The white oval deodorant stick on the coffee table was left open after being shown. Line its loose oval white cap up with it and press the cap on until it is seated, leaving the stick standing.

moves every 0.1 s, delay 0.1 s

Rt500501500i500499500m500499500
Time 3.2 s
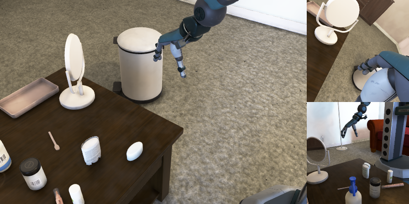C541 R514619429501600501434500575096t515488623i521606624m504606625e569494370

R498503496t500512501i500488501m500488500
R495508490499500501500t500511501i500487501
R491516481499500502500t500514501i500487501m500488500
R487523473498500503500t500512500i500488500m500488500
R483527466497500504500t500513500i500489500m500488500
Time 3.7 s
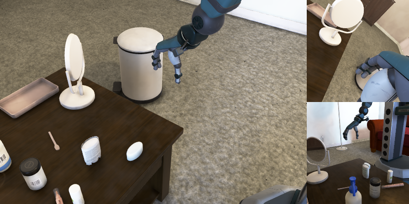C541 R510625421498600499434500575072t515503625i521589626m504592625e565497369

R482530464497499504500t500511500i500490500m500488500
R482530463497499504500t500506500i500498500m500498500
R482530463497499504500t501519498i500489499m500495499
R481530463497499504500t500505500i500495500
R481530463497499504500t501516497i500487498m500491499
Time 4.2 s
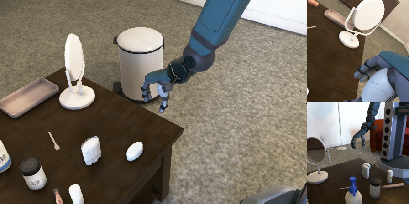C541 R501640402491599493433499574041t516522624i521575625m504580625e555508365

R482529464496499503500t499492500i500504500m500499500
R483528465497499503500t500492501m500501501
R485523471497499503500
R489517478498499502500
R494509488
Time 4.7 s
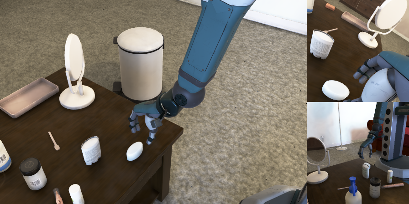C541 R493654386487598487431500573049t515515625i521579625m504579625e547519358

R497503495
hold
R500500499
hold
R497501498500500500500
R492504496500499500500
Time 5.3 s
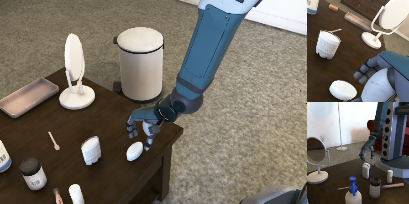C541 R492655384486598487431500572050t515515625i521579625m504579625e547520358

R485507493500497500500
R479509491500496500500
R479509490500496500500
R484507492
R491509495500498500500
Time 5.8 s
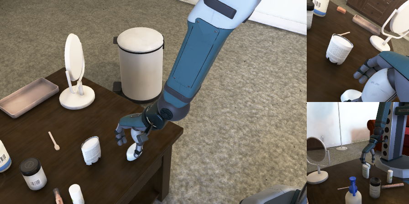C541 R484659380487598486427500568050t515515625i521579625m504579625e544526354

R496515497
R499517500500500501500
R499514504500501501500
R497508509
R493503513500501500500
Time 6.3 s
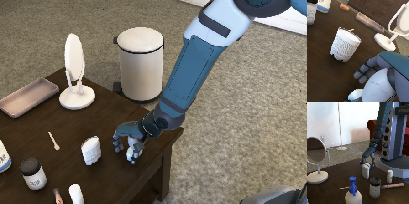C541 R481666382487598486427500569050t515515625i521579625m504579625e543534354

R493501512500501500500
R495500508
R502499502500501500500
R509499498
R513499499500502501500
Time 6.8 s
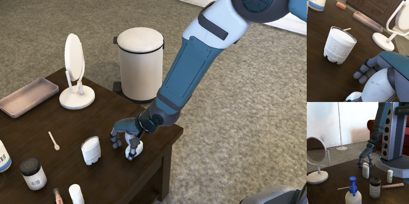C541 R481666384487598486428500570050t515515625i521579625m504579625e544535355

R513499502500502501500
R512499505500502500500
R512500507500503500500
R510501506
hold
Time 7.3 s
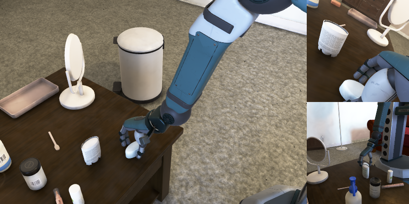C541 R487666386485598486431500573050t515515625i521579625m504579625e545533358

hold
Rt500503500i500499500m500499500
R500499500500499499500t500506500i500495500m500495500
R501499500501497498500
R501500499502497498500t500501500i500499500m500499500
R501500499502497499500t500505499i500498500m500499500
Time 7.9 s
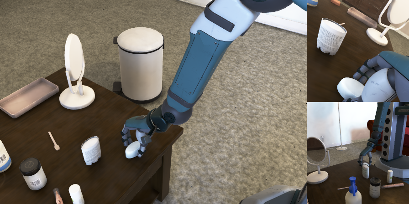C541 R488665387487598487430500571041t516519625i521575625m504575625e545533358

R500500499501498499500t500500499i500501500
Rt500504499i500497500m500497499
Rt500507499i500495499m500497499
Rt500503500i500496500m500495500
Rt500502500i500496500
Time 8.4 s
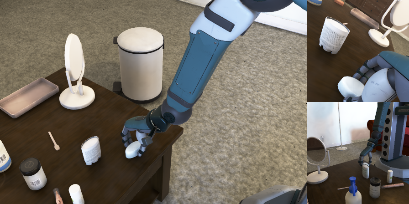C541 R488666386489599488428500569033t516525624i521572625m504573625e545533358

Rt499497501i500502501m500496501
Rm500495500
Rt500499500i500499500m500499500
Rt500505499i500495499m500500499
Rt501510498i500493499m500499499
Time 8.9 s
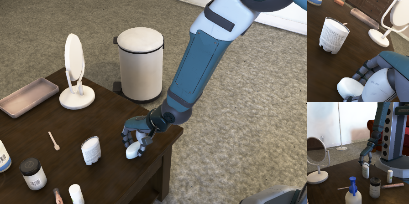C541 R488665386489599488428500569033t515522624i521572626m504568626e545532358

Rt501510498i500494499
Rt500509498i500494499m500496499
Rm500495499
hold
hold
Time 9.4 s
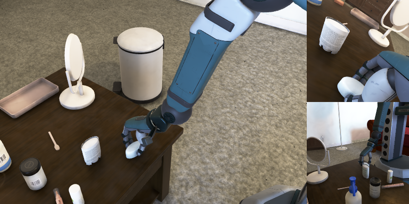C541 R488666386489599488428500569028t515526624i521568625m504568625e545533358

R500492500
R499483500
R494472499
R488465497500499500500
R480462495499498500500
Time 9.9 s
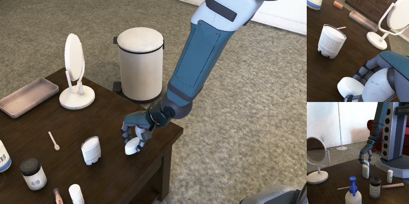C541 R486655386488599488428500569028t515526624i521568625m504568625e545523357

R473464494499498500500
R467471493499498501500
R466480491499497501500
R472489492499498500500
R480495495499499500500
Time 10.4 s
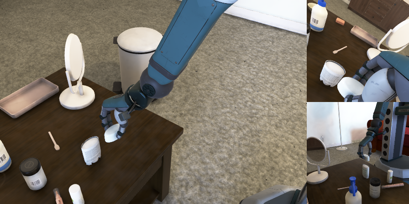C541 R472642382488598486425501566028t515526624i521568625m504568625e543517351

R490499498
hold
hold
R500500499
hold
hold
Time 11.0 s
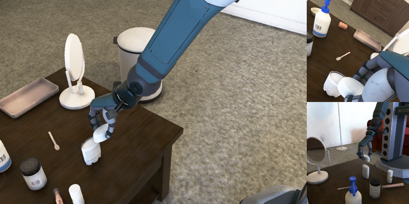C541 R468642381488598485425501566028t515526624i521568625m504568625e543518350

R492501498500499500500
R483504496500497500500
R477506494500497499500
R477507494500497499500
R484506497
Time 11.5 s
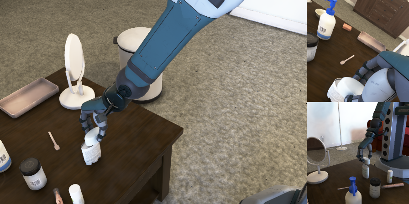C541 R459644379490598485422502563028t515525624i521568625m504568625e541525348

R493507498500499500500
R498506499
R499505500
R500505500
R501504500t500507499i500496499m500497499
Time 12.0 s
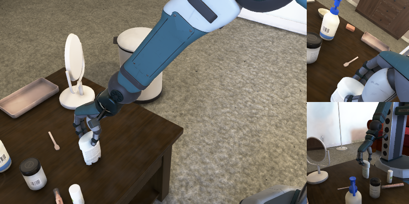C541 R457647379490598485421502562028t515525624i521568625m504568625e540529348

Rt500502500i500499500m500499500
R501503500t500499500i500501500m500501500
Rt500498499i500504500m500504500
Rt500497499i500505500m500505500
Rt500498500
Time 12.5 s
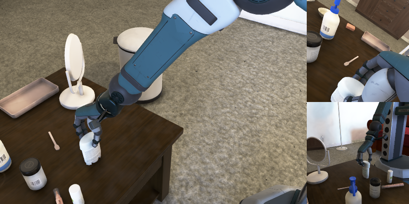C541 R458648379490598485421502562034t515522624i521571625m504571625e540529348

Rm500503500
hold
R500499500t500494500i500506500m500506500
R500494500502499501500t500484500i500516500m500516500
R500489499503497502500
R500485499504496503500m500510500
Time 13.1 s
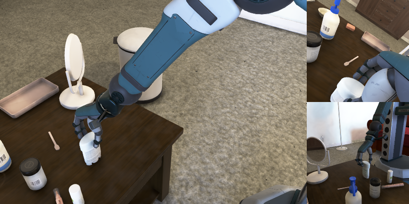C541 R458646379489598486421500561056t515512624i522583625m504583625e540527348

R501484499505496503500t500495500
R501485499506495504500
R501489499506495504500
R500495499504497502500
hold
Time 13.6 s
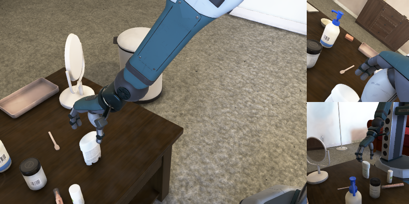C541 R458639378484599494417489554070t515504624i522589625m504589625e541521347

hold
R501500500
hold
R499500501
R494500504
R489499508
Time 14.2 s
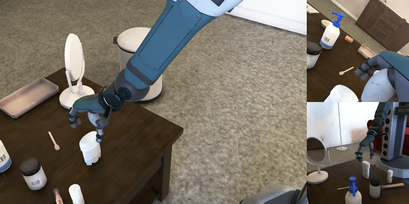C541 R457639379484599495416489554070t515504624i522589625m504589625e541521347

R484498512500501501500
R482499514
R486504510
R492508506500500500500
R497508502
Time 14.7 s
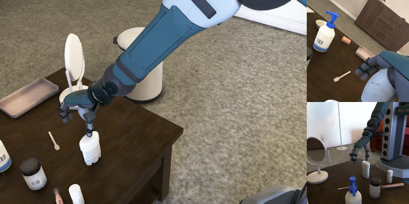C541 R450640384484599495417489555070t515504624i522589625m504589625e540530348

R499507501
R501509500
R502512499
R502516499
R503519498t501502501
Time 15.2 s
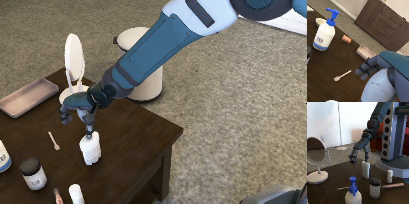C541 R449642384484599495417489555071t514503624i522589625m504589625e540532348

R504522498
R504524498t501503501
hold
hold
R503518499t502503501
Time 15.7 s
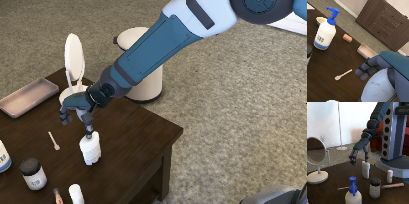C541 R449642384486599494417492555071t514503624i522589625m504589625e540533348

R502512499t502503501
R501506500t502503501
R501501500t501507501i500494500m500495500
R506496496500501501500t501505500
R512495491498501499500t501509500i500494500m500495500
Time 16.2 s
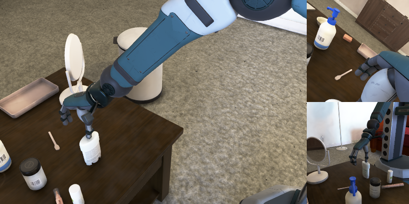C541 R450642384486599493417492555062t515508625i521585625m504586625e540530348

R518501487496502497500t500503499i500495500m500495500
R521511485495503495500t500508500i500494500m500490500
R514517490496502496500t500503500m500495500
R505517496t500504500i500495500m500495500
R501511499t500503500i500496500m500497500
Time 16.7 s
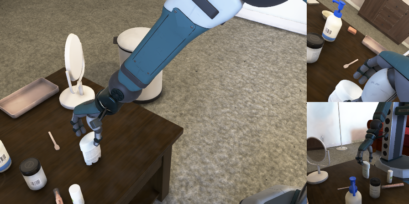C541 R458647378491599488418500558047t515515624i521577625m504577625e540528348

R500504500t500504500
Rt499500500i499500500m500499500
Rt500504500i500497500m500499500
Rt500504500i500496500m500495500
Rt500505500
Rt500505500i500496500m500495500
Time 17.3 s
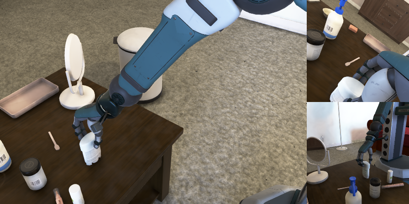C541 R458648378491599488418500558037t515520624i521572625m504572625e540529348

Rt500504500i500496500m500497500
Rt500501500i500499500m500499500
Rt500504499i500498500m500498500
hold
Rt500506499i500497499m500497499
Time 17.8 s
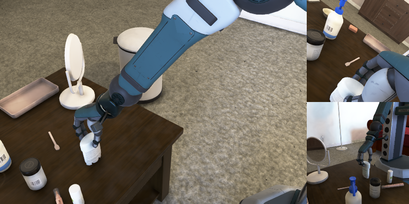C541 R458648378491599488418500558030t515524624i521569625m504569626e540529348

R500497500
R500495500i500497499
R500495500
hold
hold
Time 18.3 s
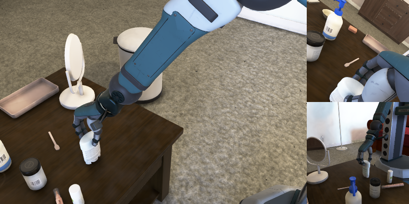C541 R458646378491599488418500558029t515524624i521568625m504568625e540528348

hold
R500502500
R500504500
R500504500
R500503500t500504500i500498500m500498500
Rt500501500i500499500m500499500
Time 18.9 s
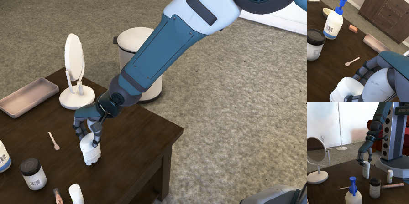C541 R458648378491599488418500558029t515524624i521569625m504568625e540529348

Rt500499500i500501500m500501500
Rt500497500i500503500m500503500
Rt500496500i500504500m500505500
hold
Ri500502500
hold
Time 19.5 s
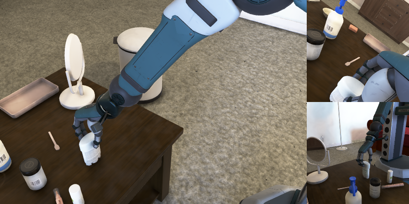C541 R458648378491599488418500558038t515520625i521573625m504574625e540529348

R500498500t500495500i500505500m500505500
R500492500t500486500i500514500m500514500
R501483500
R503473499
R507466497
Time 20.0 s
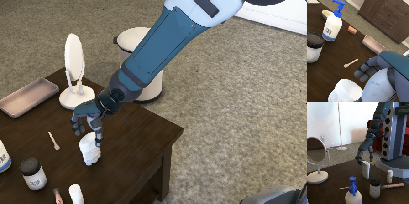C541 R459639378491599488418500558065t515507625i522587625m504587625e541523347

R516465493
R524469489
R522476490
R515485493
R507493497
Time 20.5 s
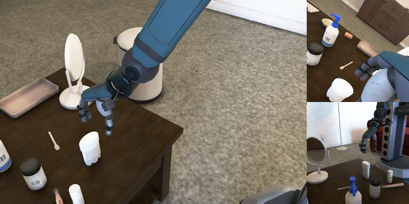C541 R468627374491599488419499558066t515506625i522587625m504587625e545504346

hold
hold
hold
R500500499
hold
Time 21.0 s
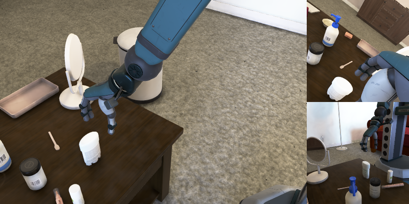C541 R468627374491599488419500558066t515506625i522587625m504587625e545503346

R500500500
hold
hold
hold
hold
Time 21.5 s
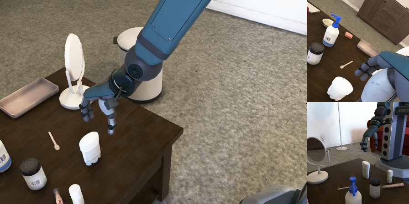C541 R468627374491599488419500558066t515506625i522587625m504587625e545503346

done
